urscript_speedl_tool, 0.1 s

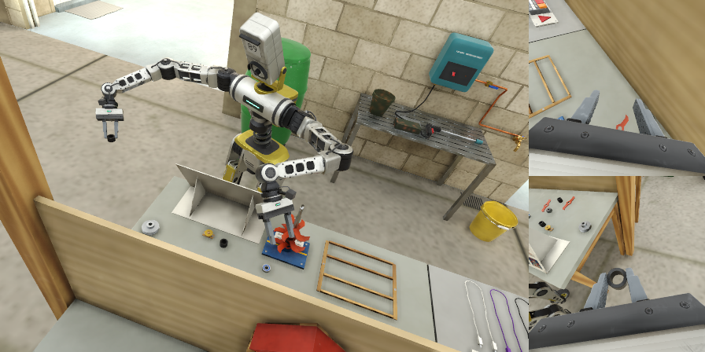R -535 966 1214, 19 68 -71, -97 0 -26, 32. L 204 813 631, 36 68 -64, -87 0 -49, 60. Base. Camera 1169, 12 66 74, 98 -18 0

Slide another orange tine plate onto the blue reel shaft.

speedl(in_tool([0.000, 0.000, 0.000, 0.00, 0.00, 0.00]), a=5) # right
rq_move(204) # right
speedl(in_tool([0.000, 0.000, 0.000, 0.00, 0.00, 0.00]), a=5) # left
rq_move(115) # left
set_base([0.019, -0.005, -0.11])
